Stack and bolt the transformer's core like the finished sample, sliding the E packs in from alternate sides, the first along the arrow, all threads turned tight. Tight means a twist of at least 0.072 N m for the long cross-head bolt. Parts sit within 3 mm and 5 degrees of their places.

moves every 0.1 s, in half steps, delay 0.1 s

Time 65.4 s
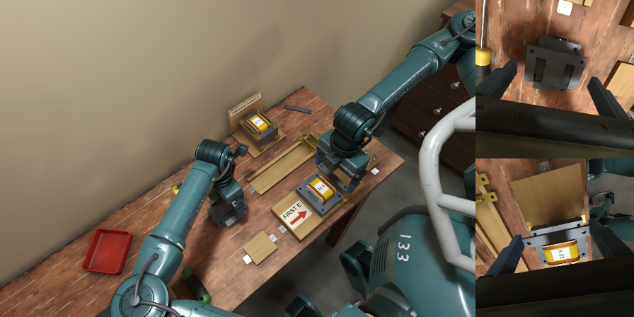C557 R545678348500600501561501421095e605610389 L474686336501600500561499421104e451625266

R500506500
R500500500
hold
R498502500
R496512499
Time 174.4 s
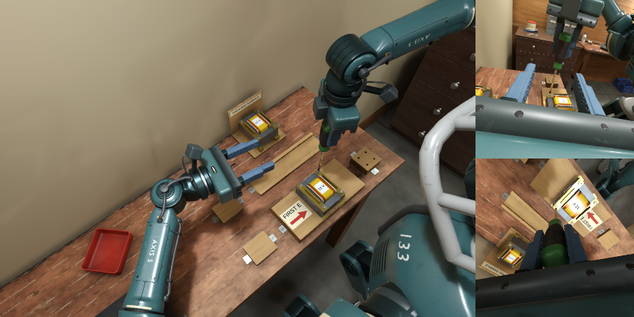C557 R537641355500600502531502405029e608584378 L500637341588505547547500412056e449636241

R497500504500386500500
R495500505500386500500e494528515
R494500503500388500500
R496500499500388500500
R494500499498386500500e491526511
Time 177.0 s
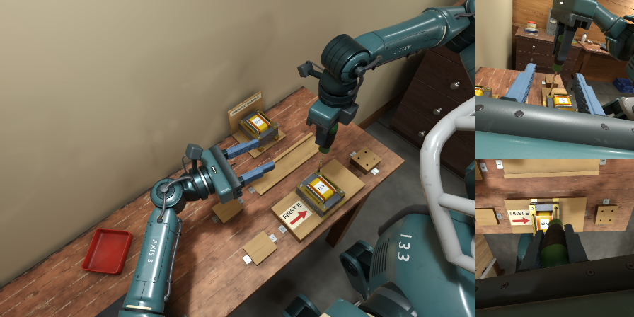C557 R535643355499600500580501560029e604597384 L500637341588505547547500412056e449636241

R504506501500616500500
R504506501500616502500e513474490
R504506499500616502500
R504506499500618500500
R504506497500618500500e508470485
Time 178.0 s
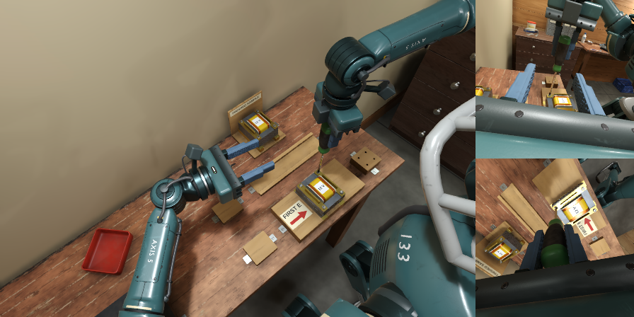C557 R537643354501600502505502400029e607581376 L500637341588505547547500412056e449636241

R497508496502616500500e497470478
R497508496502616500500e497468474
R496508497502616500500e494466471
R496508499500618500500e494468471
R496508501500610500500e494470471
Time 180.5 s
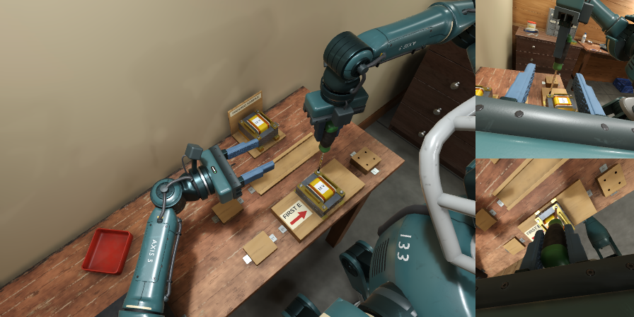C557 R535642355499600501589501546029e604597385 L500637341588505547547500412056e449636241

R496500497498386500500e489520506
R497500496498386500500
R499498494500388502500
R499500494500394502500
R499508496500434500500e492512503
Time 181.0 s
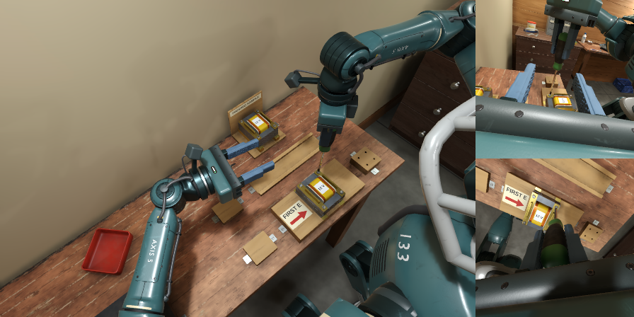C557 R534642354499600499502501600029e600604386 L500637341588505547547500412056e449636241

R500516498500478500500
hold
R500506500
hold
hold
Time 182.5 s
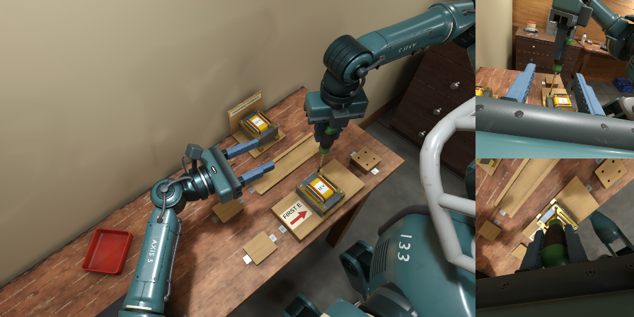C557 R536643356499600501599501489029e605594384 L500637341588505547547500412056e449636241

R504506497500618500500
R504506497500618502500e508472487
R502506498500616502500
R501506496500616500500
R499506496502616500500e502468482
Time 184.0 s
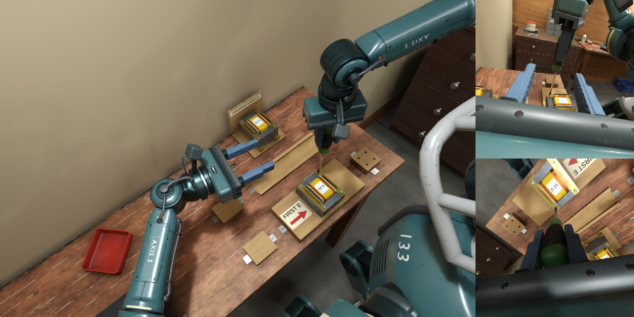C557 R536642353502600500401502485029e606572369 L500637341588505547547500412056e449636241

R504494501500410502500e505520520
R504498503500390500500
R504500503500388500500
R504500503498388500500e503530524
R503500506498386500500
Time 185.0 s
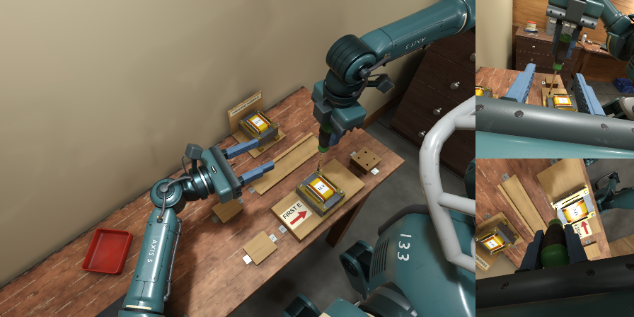C557 R537642355499600502560502420029e607588381 L500637341588505547547500412056e449636241

R497500504500386500500e494528513
R494500503500386500500
R494500501500388500500
R494500499500388500500e489522508
R496500497500386500500
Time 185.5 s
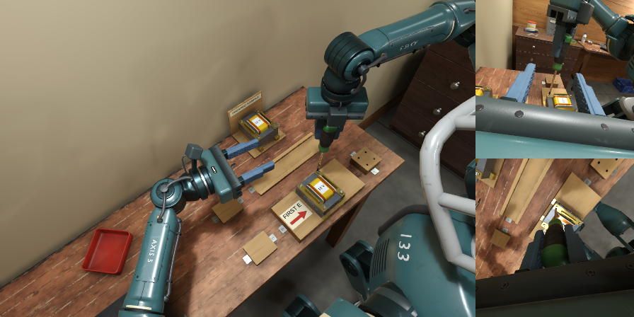C557 R535642356498600501599501515029e605596384 L500637341588505547547500412056e449636241

R496500497500386500500
R496500497500386500500e489520506
R497500496498386500500
R497498496500386500500
R499500494500386500500e488518504
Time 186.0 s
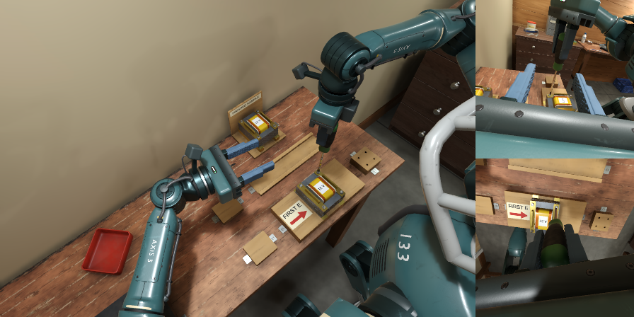C557 R534642355499600499533501594029e601603386 L500637341588505547547500412056e449636241

R499502494500394500500
R499508496500434500500
R500514498
hold
R500506500
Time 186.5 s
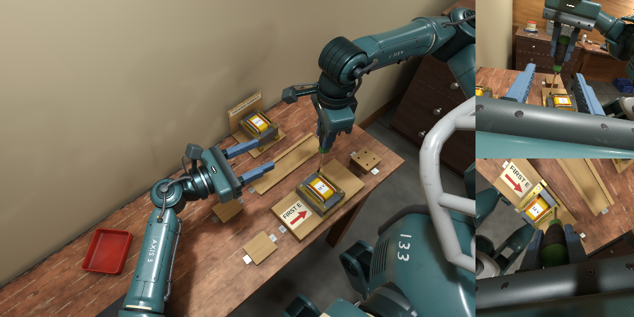C557 R534643354500600500483500598029e599606387 L500637341588505547547500412056e449636241

hold
hold
R500506502500548500500
R501506504500596500500
R501506506498614500500e516476496
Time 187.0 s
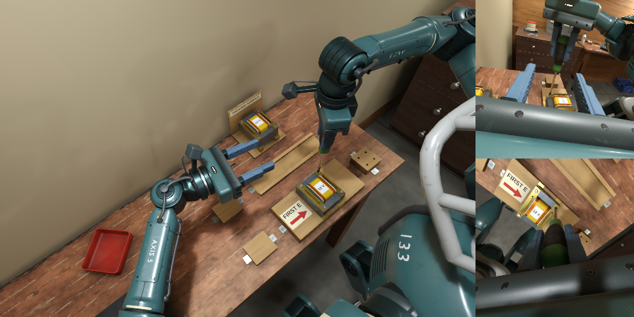C557 R534643354500600500517500598029e600604386 L500637341588505547547500412056e449636241

R501506506498616500500
R503506504500616500500
R503506504500616500500
R504506503500616500500
R504506501500616502500e515476494
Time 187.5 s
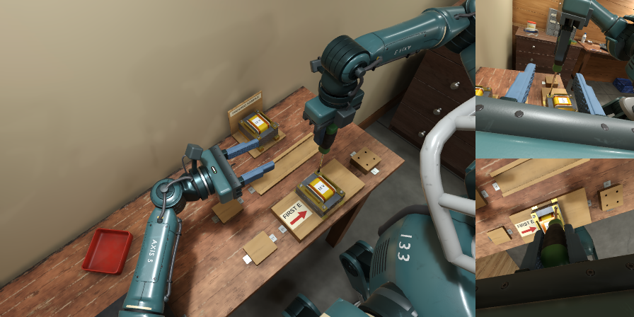C557 R535643355499600501595500532029e603598385 L500637341588505547547500412056e449636241

R504506501500618502500
R504506499500612502500
R502506500500586502500e509482493
R500506500500558502500
R500500500500496500500
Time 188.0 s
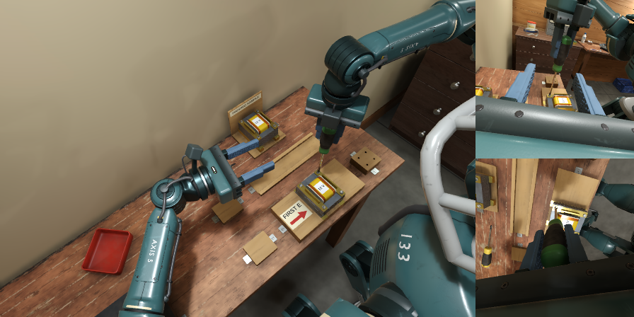C557 R537643355500600502587501450029e606593383 L500637341588505547547500412056e449636241

R498500500500476500500
hold
hold
hold
R500488500500488500500
R500476498500472500500
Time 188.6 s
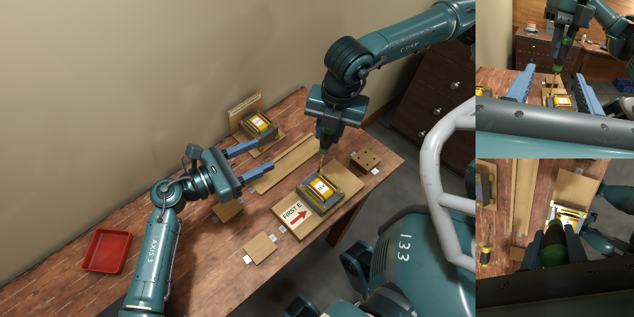C557 R536643355500600502592501461029e605593383 L500637341588505547547500412056e449636241

R499466492500446500500
R500464482500420500500
R498466470498404500500e484500498
R497472462498398500500e479500497
R496480454500398500500e469506496
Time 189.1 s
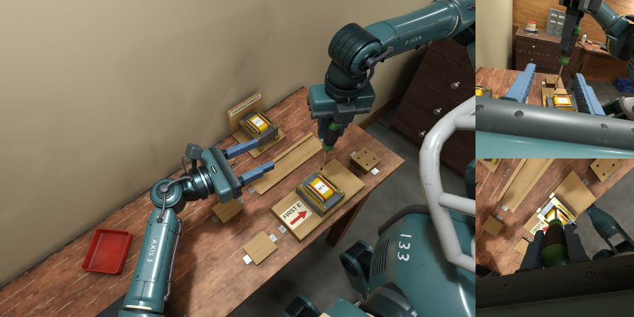C557 R536634350499600501596501527029e602593383 L500637341588505547547500412056e449636241

R497490450500396500500e465510497
R497496450498396500500e463514497
R497500450498396500500e469504492
R495508450500396500500e470496488
R496514452500396500500e464508491
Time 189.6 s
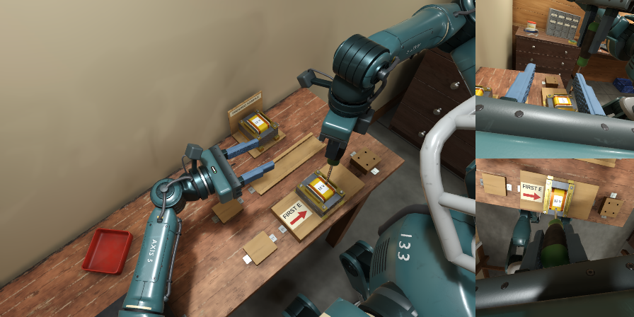C557 R535632337499600500530500595029e592595381 L500637341588505547547500412056e449636241

R499522460498402500500e463526497 L500500500
R500526468498412500500e467530498
R499524480500436500500
R499520492500462500500
R500512498500482500500
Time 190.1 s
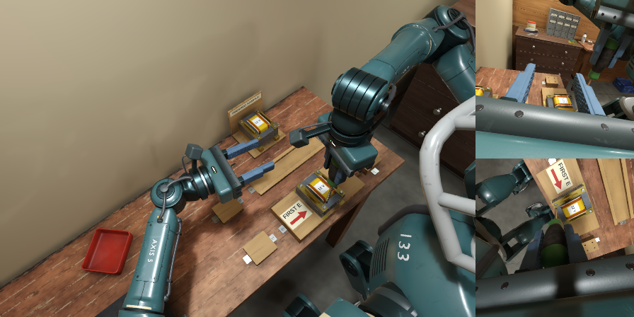C557 R534638328501600500455501589029e585601380 L500637341588505547547500412056e449636241

R500504500
hold
R500500500500500500500
hold
R498504500
R496508501
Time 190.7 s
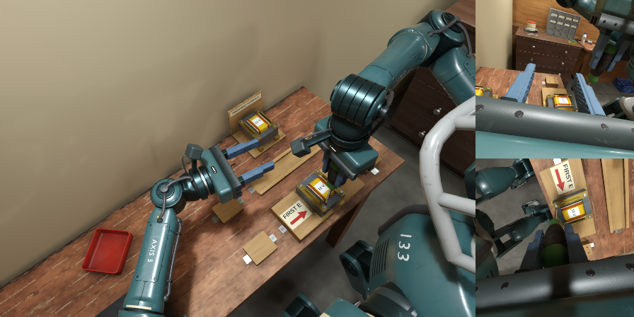C557 R534640328501600500450501587029e585602381 L500637341588505547547500412056e449636241

R498510500
R498510498500500502500
R500510498
R500510500
R500510500
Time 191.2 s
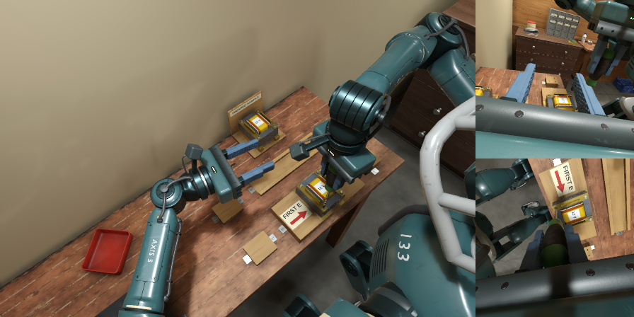C557 R534643328500600500450500587029e584604381 L500637341588505547547500412056e449636241

R500500500
hold
hold
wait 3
R498504502500548500500
R499506506500596500500
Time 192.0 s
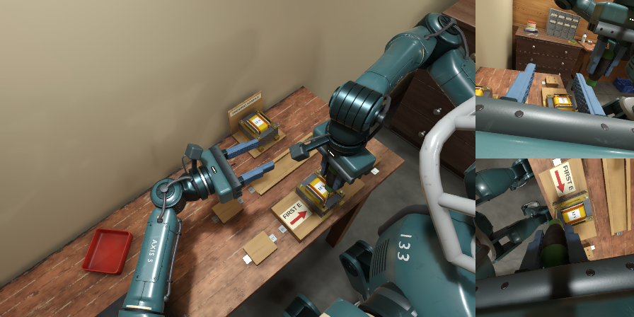C557 R534643328500600500463500593029e585603381 L500637341588505547547500412056e449636241

R499506506500614500500e518472498
R501506506500616498500
R501506506500614498500e517468494
R503506504500614500500
R504506503500616500500
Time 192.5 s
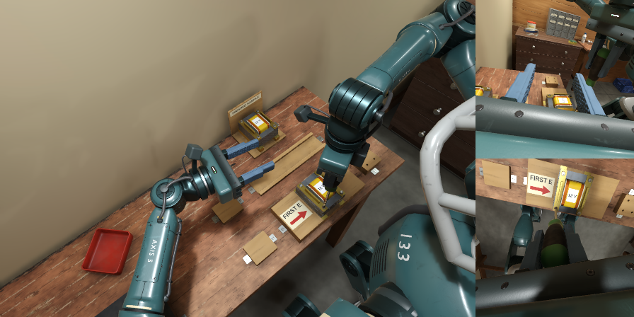C557 R534643329499600500564500577029e590594380 L500637341588505547547500412056e449636241

R504508501500616500500e519466489
R504508501500614500500e518462485
R504508501500614500500e516464486
R504508499500616500500e514466484
R504508497500616500500e514464482
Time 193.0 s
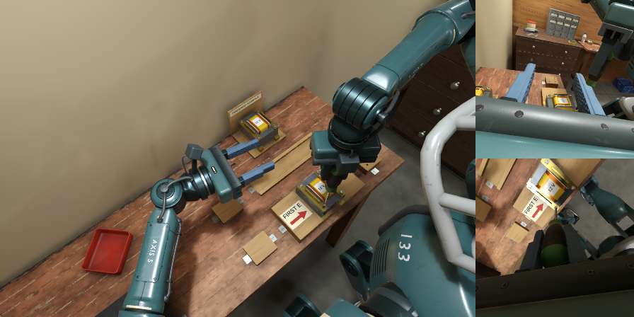C557 R535643330500600501598501479029e594584376 L500637341588505547547500412056e449636241

R504508497500614500500e513464478
R503508496500614500500e513462476
R503508496500616502500e512462472
R501508494502616502500e510460468
R499508494502614500500e507460465
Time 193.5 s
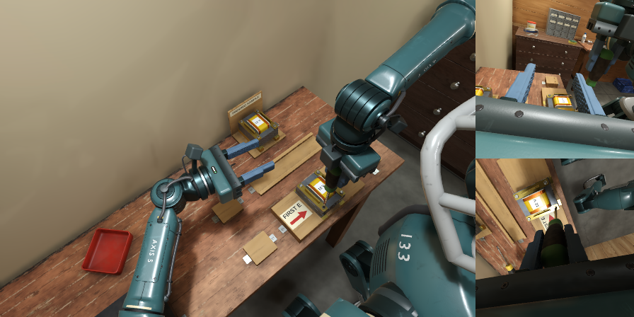C557 R536643329500600502527502404029e598574368 L500637341588505547547500412056e449636241

R499510496500614500500e507460461
R499510496500616500500e506460457
R497510496502616500500
R495510495502616500500
R496510497502606500500
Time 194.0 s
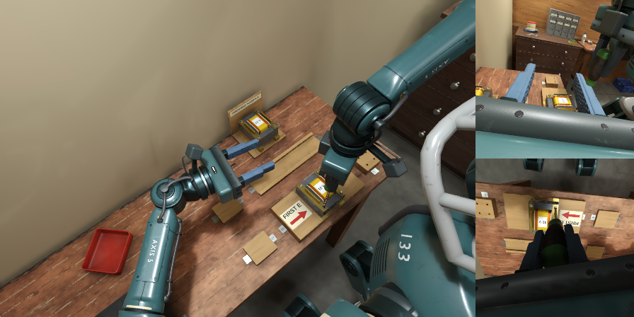C557 R536642328501600501428501431029e599563356 L500637341588505547547500412056e449636241

R498502498500566500500
R500494500500518500500
R502494502500458500500
R503494504500410500500e499526538
R503498506498390500500
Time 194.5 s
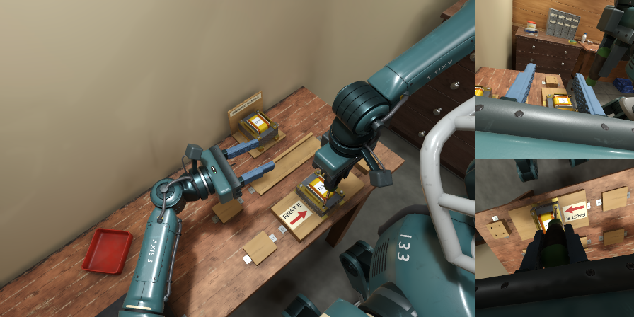C557 R536642328501600502432502427029e599563357 L500637341588505547547500412056e449636241

R503498506498386500500
R503500506498386500500e493536541
R501500504500388502500
R499500504500388502500
R497500504498386500500
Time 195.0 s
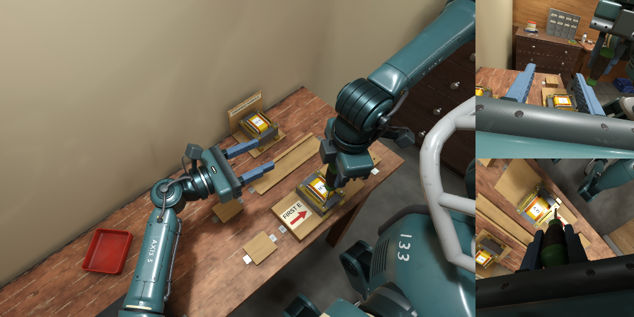C557 R536641329500600502533502406029e598574369 L500637341588505547547500412056e449636241

R497500504498386500500e488540530
R497500504500388500500
R496500503500388500500
R494500501498386500500e487538520
R494500501498386500500
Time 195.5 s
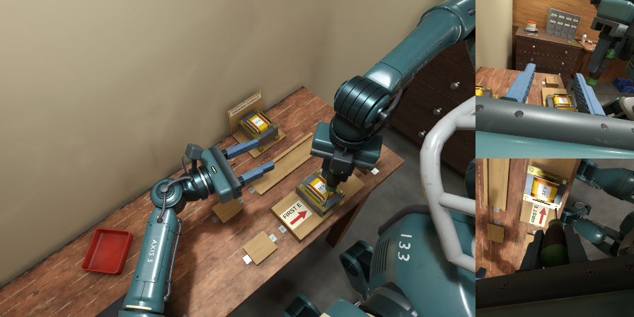C557 R535642330499600501599501485029e594585376 L500637341588505547547500412056e449636241

R496498499500386502500
R496500499500386502500e483532512
R496500497500386500500
R496500497500388500500
R496500497500388500500e481532507
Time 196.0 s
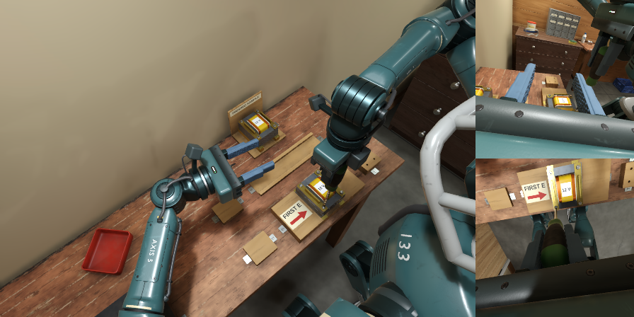C557 R534641329499600500560500580029e589596380 L500637341588505547547500412056e449636241

R497500494500386500500
R499500494500386500500
R501500494500386500500e484526502
R501500496500394500500
R501508496500434500500
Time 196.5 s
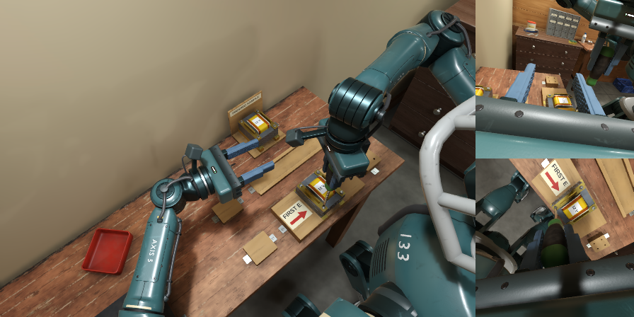C557 R534642328500600500459500591029e584604381 L500637341588505547547500412056e449636241

R500514498500478500500
R500510500
R500506500
hold
hold
R501506504500548500500
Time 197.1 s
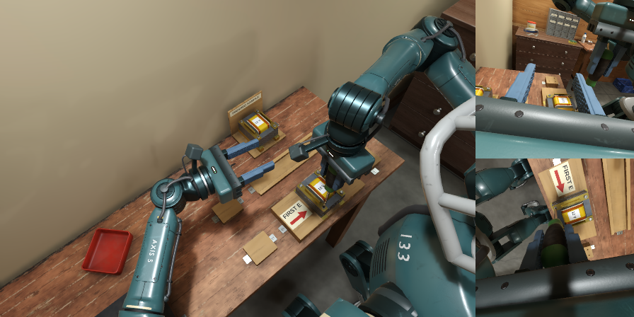C557 R534643328501600500450500587029e583605381 L500637341588505547547500412056e449636241

R499506506500596500500
R501506506500614500500e520470499
R501506506500616500500
R503506506500616500500
R503506506500616500500e519468493
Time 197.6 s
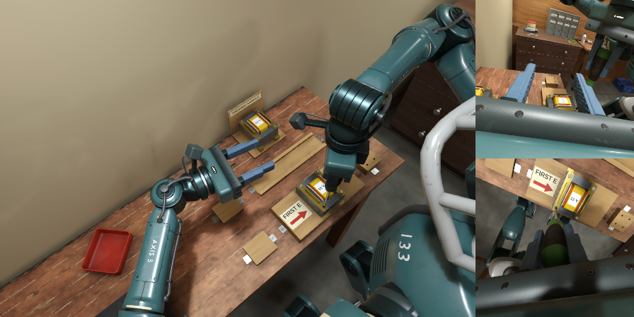C557 R534643329499600500546500589029e588598381 L500637341588505547547500412056e449636241

R503506504500616500500
R504506503500616500500
R504506501500616500500e519464489
R504506501500616500500
R504506499500616500500
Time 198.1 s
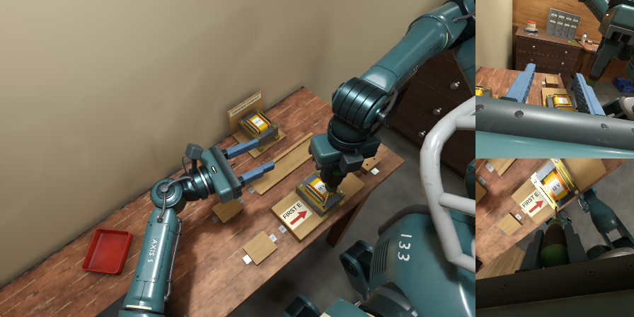C557 R535643330499600501600501501029e593588378 L500637341588505547547500412056e449636241

R504506499500616500500e516462482
R504508497502616500500
R504508497502618500500
R503508496502616500500e512458472
R501508496502616500500e512456466
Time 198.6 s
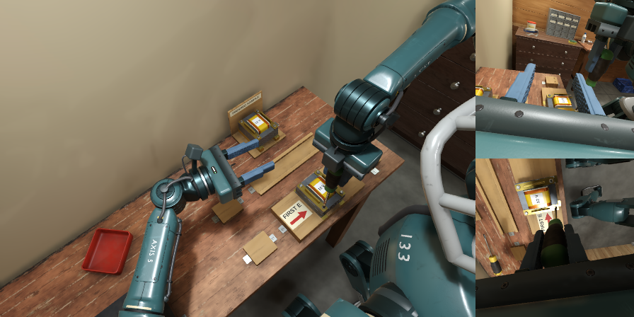C557 R536643329500600501548501412029e596578372 L500637341588505547547500412056e449636241

R501508496502616500500e509458464
R499508496502616500500e507460465
R499508496502616500500e507458459
R497508496502618500500e504460455
R497510496502618500500e504460453
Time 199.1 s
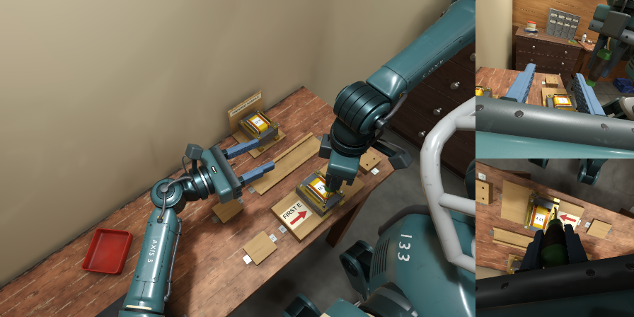C557 R536643328501600501445501417029e599567361 L500637341588505547547500412056e449636241

R498508498502608500500e502464451
R498500500502568500500
R500494502502518498500
R502492502500458500500
R504494503500410500500
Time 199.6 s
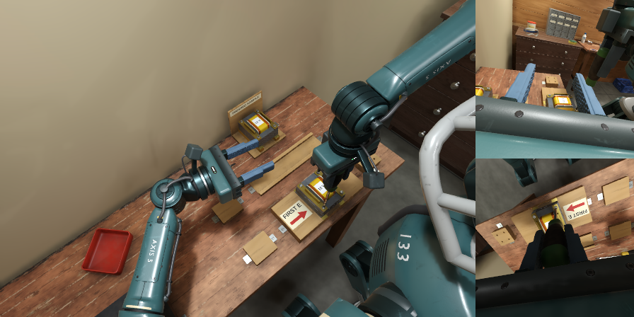C557 R536642328501600501419502441029e600563357 L500637341588505547547500412056e449636241

R503498506498390500500
R501500506498388500500e493536541
R501500504498388502500
R501500504500388502500
R499500506500386500500
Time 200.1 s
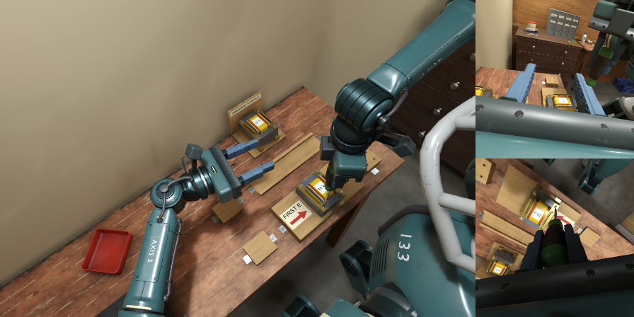C557 R536642329500600502512502401029e598574369 L500637341588505547547500412056e449636241

R497500504498386500500e490538530
R497498504498388500500
R497498504500388502500
R496500503500386500500e487538522
R496500501500386500500
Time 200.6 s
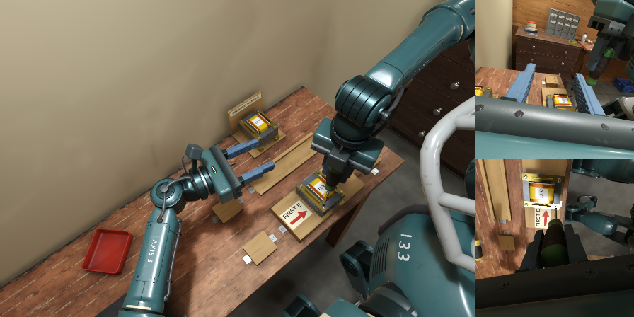C557 R535642330499600502593501464029e594585376 L500637341588505547547500412056e449636241

R494500499498386500500
R494500499498386500500e483534512
R496500499500388500500
R496500497500388502500
R496500497500386502500e483532508
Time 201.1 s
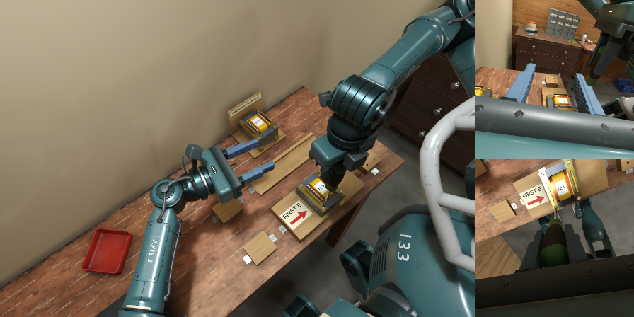C557 R534642330499600500576501565029e590595380 L500637341588505547547500412056e449636241

R497500496500386500500
R499500494500386500500
R499500494500386500500e482528502
R499500496500386500500
R501500496500394500500
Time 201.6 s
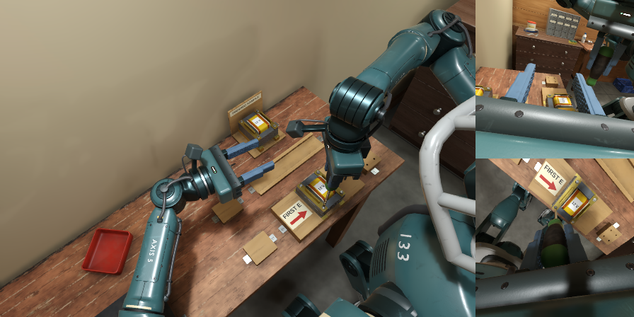C557 R534642328500600500478500597029e585604381 L500637341588505547547500412056e449636241

R501508496500434500500
R500514498500478500500
R500510500
hold
hold
R500506502500548500500e510486501
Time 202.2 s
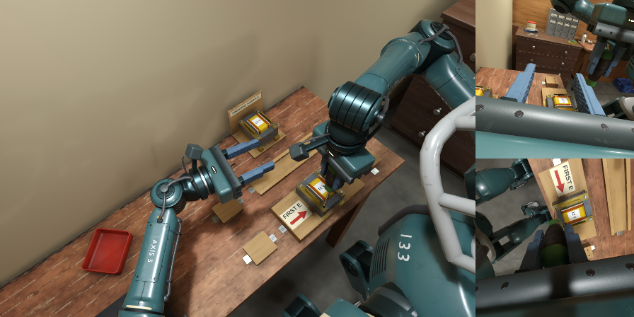C557 R534643328500600500450500587029e583607381 L500637341588505547547500412056e449636241

R499506504500596500500
R499506506500614500500
R499508506500616500500e518470498
R501508506500616500500e520468497
R503508506500616500500e520470495
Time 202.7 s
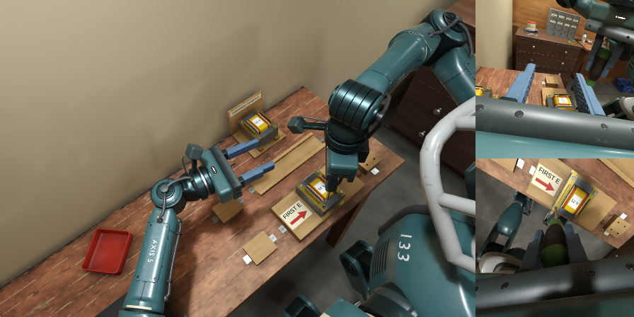C557 R534643329500600500536500593029e588599381 L500637341588505547547500412056e449636241

R503508504500616500500e520470495
R503508504500618500500e519468493
R504508501500618500500e517468492
R504508501500616500500e517468490
R504508499500616500500e517466488
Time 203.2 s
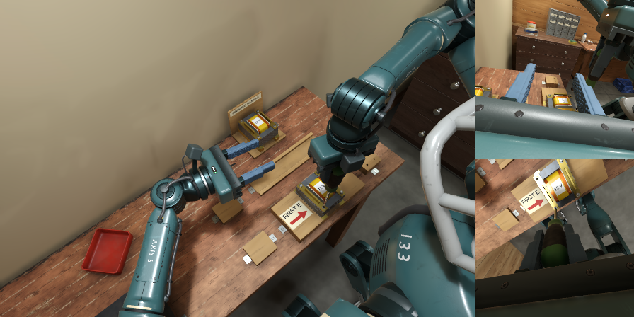C557 R535643330499600501599500512029e592590378 L500637341588505547547500412056e449636241

R504508499502616500500e514464484
R504508497502616500500e514464482
R504508497502616500500e513462480
R504508497502616500500e513460476
R501508496502616500500e510460472
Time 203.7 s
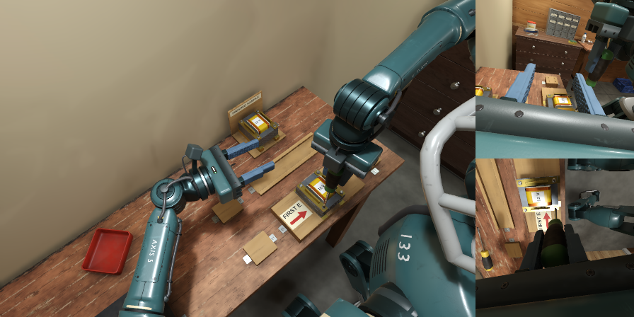C557 R536643329500600501557501418029e596580373 L500637341588505547547500412056e449636241

R501508496502616500500e508460469
R499510496502616500500e508460467
R499510496502616500500e505460463
R497510496502616500500e503460459
R496510497502616500500e502460455
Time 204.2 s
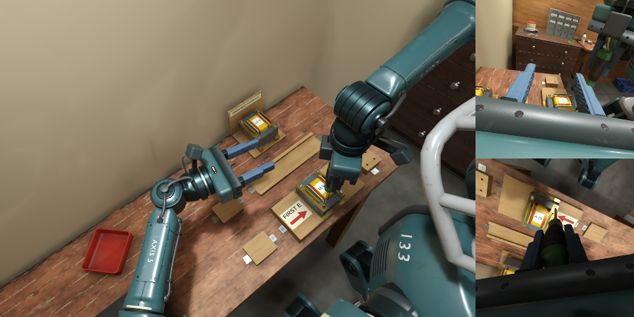C557 R536643328501600501454501411029e598569364 L500637341588505547547500412056e449636241

R496508499502608500500
R498502500502568500500
R500494502502518500500
R502494502500458500500
R503496504500410500500
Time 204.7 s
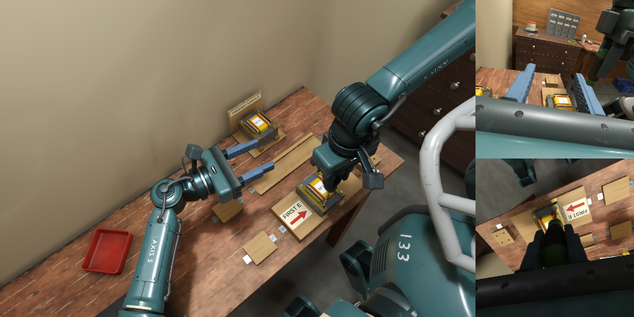C557 R536642328501600501414501448029e599565360 L500637341588505547547500412056e449636241

R503498506500392500500e493536539
R503498506500388500500
R503498504498386500500
R501500506498388500500e493538535
R499500506498388502500
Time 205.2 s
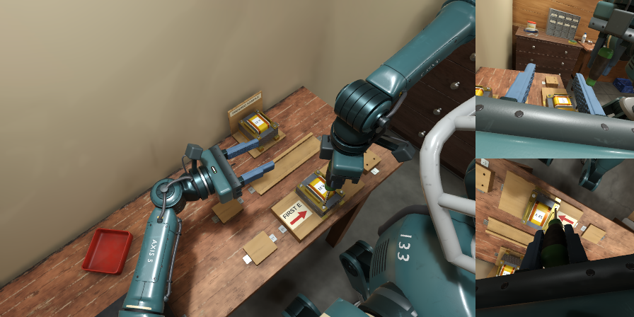C557 R536642329501600502501502400029e597576370 L500637341588505547547500412056e449636241

R497500504498386502500
R497500504500386500500e489538524
R494500503500388500500
R494500501500386500500
R496500503500386500500e486536516
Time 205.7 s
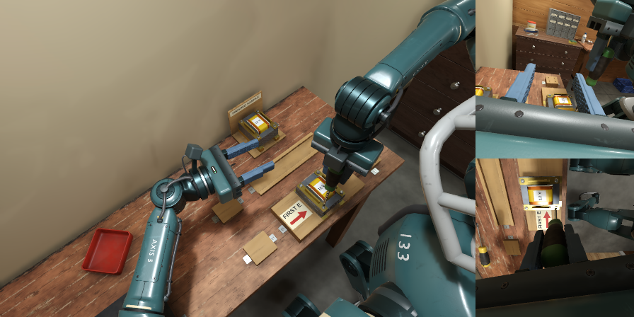C557 R535642330499600501589501454029e593587377 L500637341588505547547500412056e449636241

R496500501498388500500
R494498499498388500500e485532512
R494500499500386502500
R496500497500386502500
R497500496500386500500e483532506
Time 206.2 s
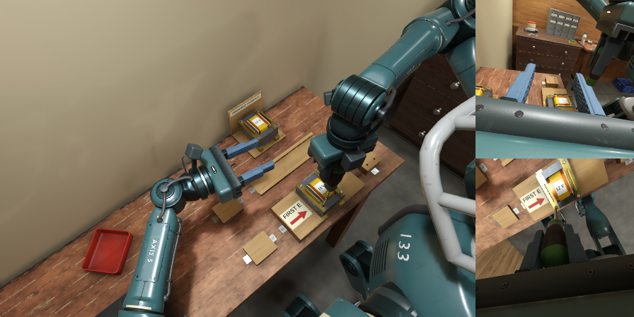C557 R534642330499600501582501557029e589597380 L500637341588505547547500412056e449636241

R497500496500386500500
R499500494500386500500
R499500494500386500500e482528502
R499500494500386500500
R501500496500394500500
